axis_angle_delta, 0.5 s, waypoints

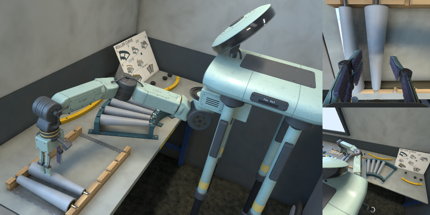R 620 498 887, 0 -1 -100, 0 -100 1, 56. Base. Camera 33 1082 1668, 28 -80 -53, -90 -41 14

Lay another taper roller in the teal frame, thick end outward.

position: 0.1 -0.1 -6.8; rotation: 0.81 -0.59 0.01 0.4
base: 0.0 0.0 0.0
